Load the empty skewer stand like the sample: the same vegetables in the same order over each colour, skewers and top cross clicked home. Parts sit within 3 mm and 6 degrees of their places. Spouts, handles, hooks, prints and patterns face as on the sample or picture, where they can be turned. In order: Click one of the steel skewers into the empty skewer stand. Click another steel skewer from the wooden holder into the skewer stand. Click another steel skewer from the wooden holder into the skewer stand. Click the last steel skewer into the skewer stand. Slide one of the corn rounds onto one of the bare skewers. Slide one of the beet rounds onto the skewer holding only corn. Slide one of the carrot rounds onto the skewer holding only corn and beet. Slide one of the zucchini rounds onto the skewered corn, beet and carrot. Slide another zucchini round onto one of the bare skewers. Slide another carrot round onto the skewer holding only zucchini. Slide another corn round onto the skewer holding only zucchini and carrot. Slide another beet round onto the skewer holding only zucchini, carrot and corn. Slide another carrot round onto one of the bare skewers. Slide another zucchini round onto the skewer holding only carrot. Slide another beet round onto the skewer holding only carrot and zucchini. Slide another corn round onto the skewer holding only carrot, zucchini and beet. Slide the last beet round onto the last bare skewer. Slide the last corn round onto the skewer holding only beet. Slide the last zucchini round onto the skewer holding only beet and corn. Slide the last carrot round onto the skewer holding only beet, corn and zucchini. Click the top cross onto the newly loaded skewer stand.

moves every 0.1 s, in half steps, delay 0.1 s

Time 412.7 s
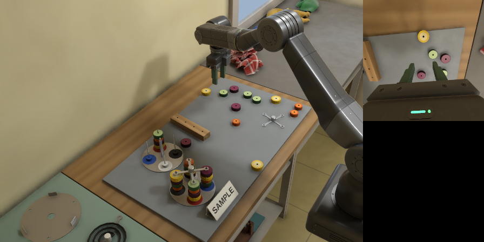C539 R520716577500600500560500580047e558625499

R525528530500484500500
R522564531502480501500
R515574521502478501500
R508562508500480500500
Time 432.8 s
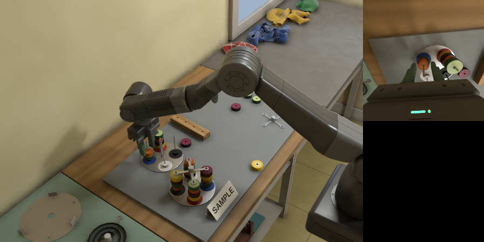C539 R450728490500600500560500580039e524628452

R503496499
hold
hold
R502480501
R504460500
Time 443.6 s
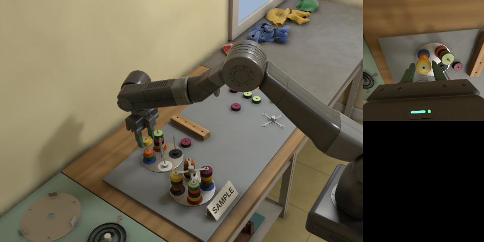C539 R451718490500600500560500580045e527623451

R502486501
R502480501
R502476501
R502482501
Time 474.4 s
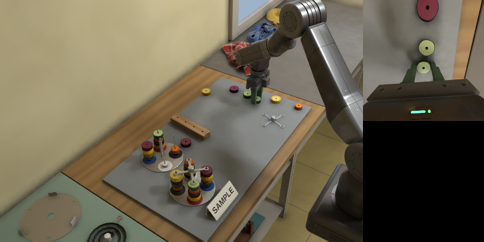C539 R558739569500600500560500580038e574618503

hold
R501498498500500500497
hold
hold
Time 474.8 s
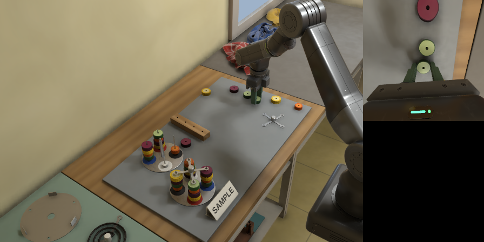C539 R558739569500600500560500580035e574618503

hold
hold
R500480496
R496460494
R484438482
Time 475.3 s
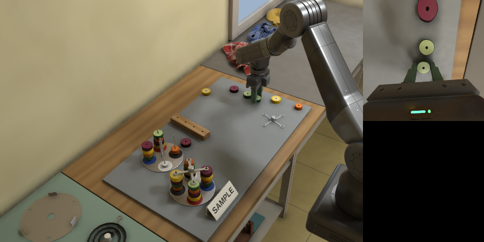C539 R558737569500600500560500580034e574617502

R469422470
R453424457
R442436448
R432450439
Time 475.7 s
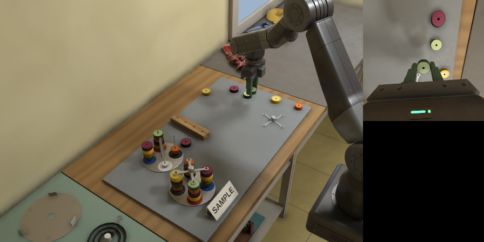C539 R550722562500600500560500580034e574608493

R428460433
R426468433
R426474433
R424480432
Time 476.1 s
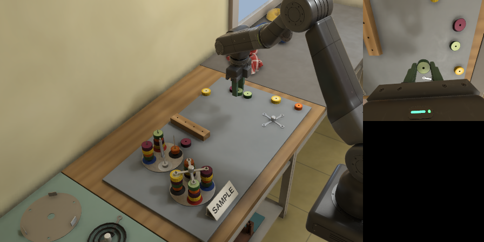C539 R534714548500600500560500580034e569602482

R424482432
R425486430
R425490430
R423492431
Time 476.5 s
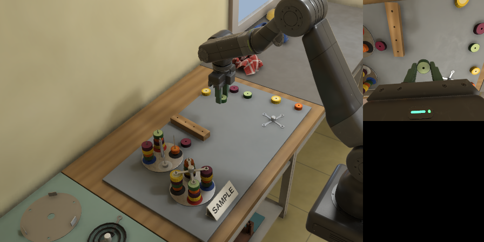C539 R517710533500600500560500580034e563600472

R423492431
R423494431
R424496432
R424500432
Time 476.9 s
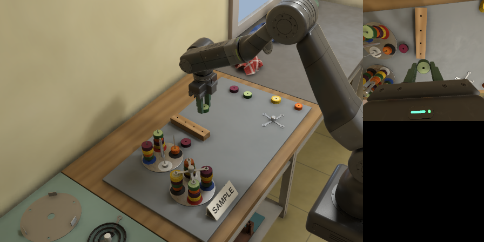C539 R500709518500600500560500580034e556600464

R424500432
R426502433
R429504436
R441508445
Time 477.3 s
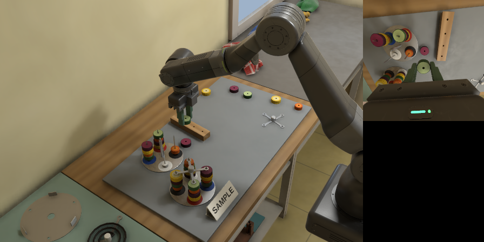C539 R483710504500600500560500580034e548603457

R455510457
R472512473
R486512488
R497508497
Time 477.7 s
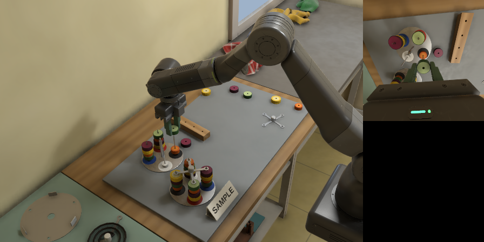C539 R474712496500600500560500580034e542607453

hold
hold
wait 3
R504498502
hold
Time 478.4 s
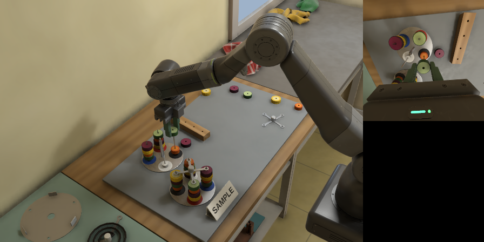C539 R474713495500600500560500580034e541607453

R504498502
hold
hold
R503508499
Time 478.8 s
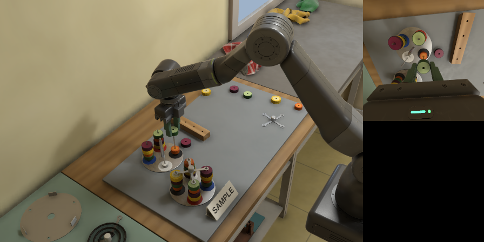C539 R474713496500600500560500580034e542607453

R503518499
R503530499
R502540501
R502556501
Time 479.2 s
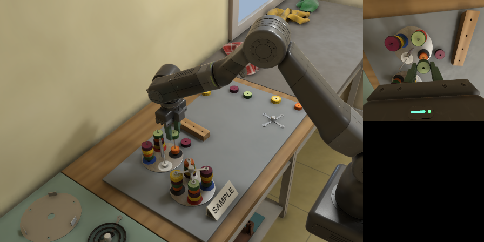C539 R474718496500600500560500580034e540609454

R503568499
R503556499
R503536499
R502516501
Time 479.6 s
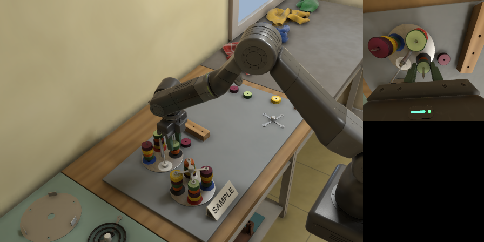C539 R474731496500600500560500580034e535614455

hold
hold
R502502501500500500510
hold
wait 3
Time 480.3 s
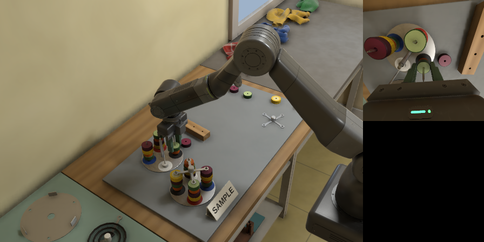C539 R474732496500600500560500580034e535615456

R501498498
R501490498
R503482499
R502478501
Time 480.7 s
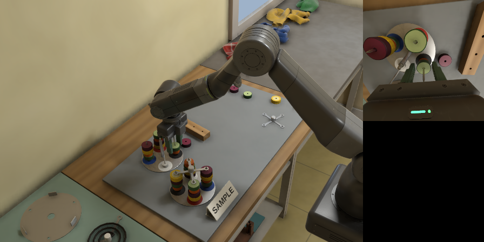C539 R474732496500600500560500580044e535615456

R502478501
R502482501
hold
hold
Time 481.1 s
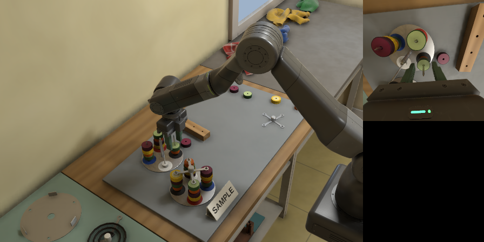C539 R474728496500600500560500580044e536613455

hold
hold
R503496499
hold
R503496499
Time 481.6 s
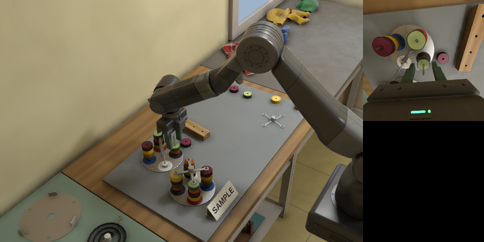C539 R474727496500600500560500580044e536613455

R502494501
R500492500
R502492501
R503492499
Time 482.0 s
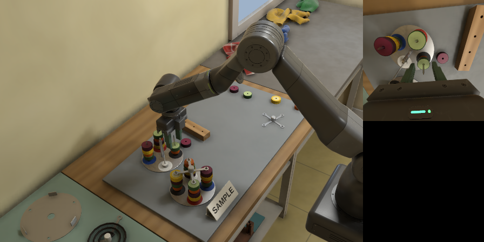C539 R474726496500600500560500580044e537613455

R503490499
R503488499
R502486501
R502486501
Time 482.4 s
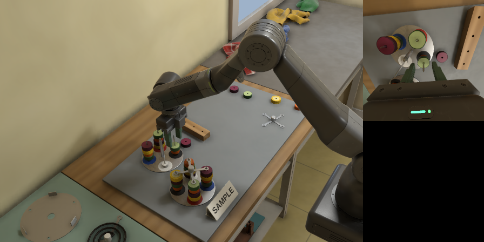C539 R474724496500600500560500580044e537612455

R502486501
R504484502
R504482502
R504482502
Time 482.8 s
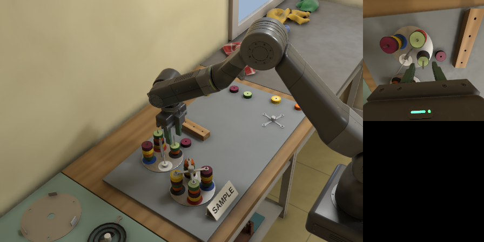C539 R474721496500600500560500580044e539610454

R506482502
R507482505
R507482505
R506484507
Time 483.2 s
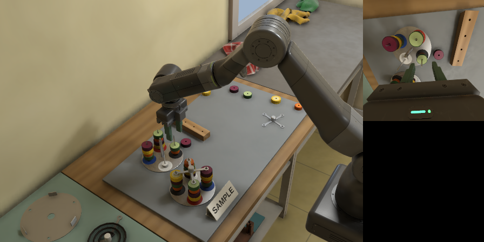C539 R475717497500600500560500580044e540609454

R510486508500492500500
R511488511500482500505
R511490511500472500500
R512494514500464500500
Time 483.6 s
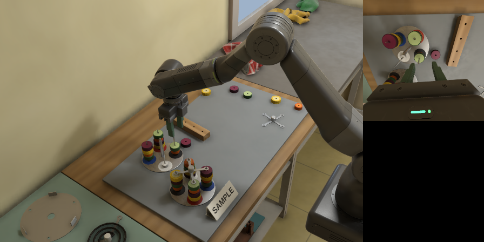C539 R477715499500600500553500585044e542607455

R514498514500462500500
R514500514500462500500
R512502512500462500500
R512504512500460500500
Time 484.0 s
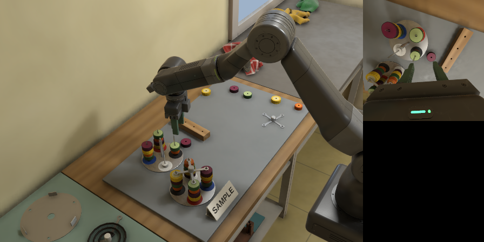C539 R479715502500600500526500597049e543607456

R510506513500462500500
R510508513500462500500
R511510511500462500500
R510510508500462500500
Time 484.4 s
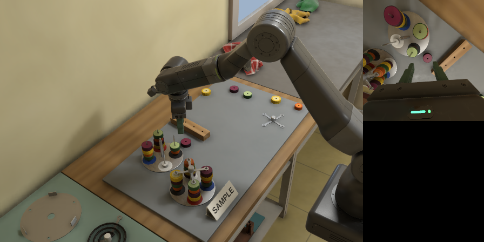C539 R481716505500600500497500600049e543607458

R508512508502462501500
R508512508501462503500
R507512505499470502500
R507514505500478500500
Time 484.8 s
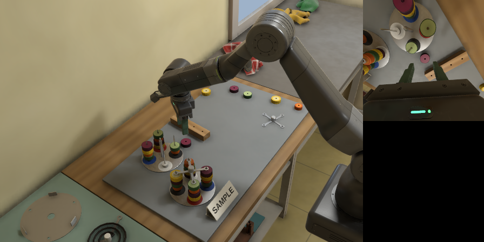C539 R482719507499600500469500595049e543608459

R507516505500488500500
R505514504500496500500
R506512502
R504512502
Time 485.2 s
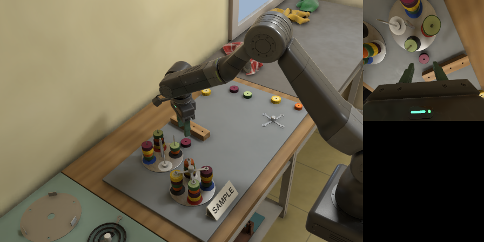C539 R483723508500600500461500592049e542610461

R504514502
R504512502
R504510502
R502510501
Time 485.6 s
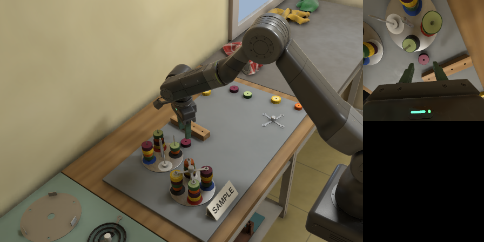C539 R484726508500600500461500592049e541611462

R502512501
R502510501
R503508499
R503508499
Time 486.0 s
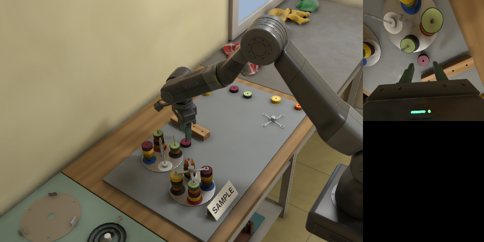C539 R484729508500600500461500592049e540612462

R502508501
R502508501
R500508500
R501506498
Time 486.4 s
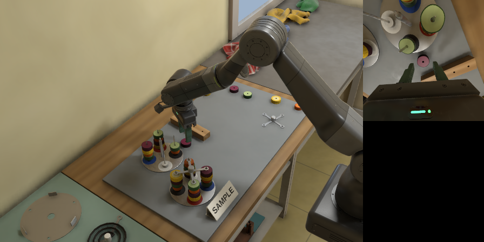C539 R484731509500600500461500592049e540613463

R503504499
R503504499
R502506501
hold
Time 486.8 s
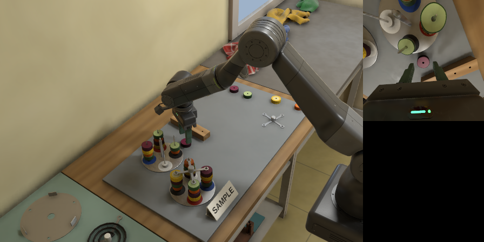C539 R484732509500600500461500592049e539614463

R503504499
hold
R501502498
R500502500
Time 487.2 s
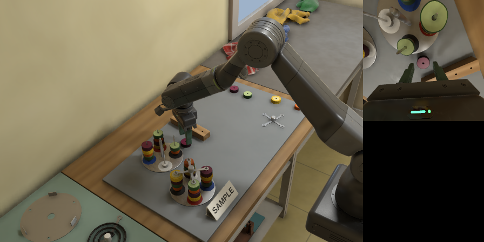C539 R484733509500600500461500592049e539614463

hold
R503500499
hold
hold
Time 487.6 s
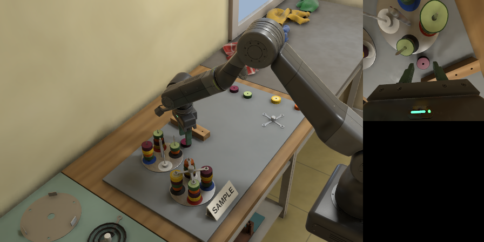C539 R484734508500600500461500592049e538615463

hold
R503512499
R503524497
R503526499
R503518499
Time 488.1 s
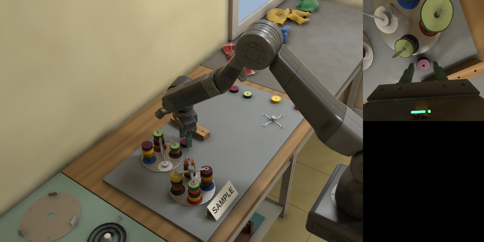C539 R484737508500600500461500592049e537616464

R503510499
hold
hold
R500498500500500500480
hold
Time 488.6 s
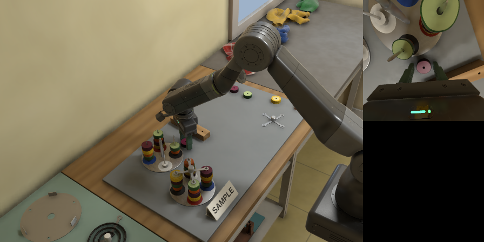C539 R484739508500600500461500592049e536618464

hold
R503498499
hold
hold
